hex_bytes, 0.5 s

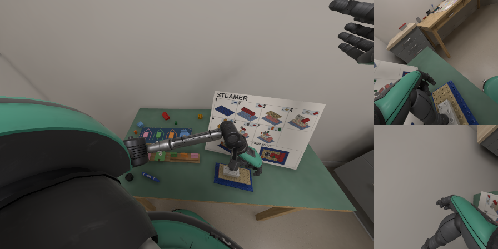R 324 44 332, -34 -15 93, 89 27 37, 96, tips 15 -12 123, 21 106 124, 4 106 125, -13 107 122, -28 104 102. L 216 512 208, -4 100 -5, -97 -2 24, 54, tips 14 2 124, 15 -91 125, 6 -43 74, -10 -40 66, -21 -39 59. Base. Head 34 44. Camera 579, -3 73 68, 100 4 0

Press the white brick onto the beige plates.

80080080080080080000080080080080080080080080080080080080080080080081A7FA6A68008008008A68087D3800800800800800800800800800800800800800800800800800800
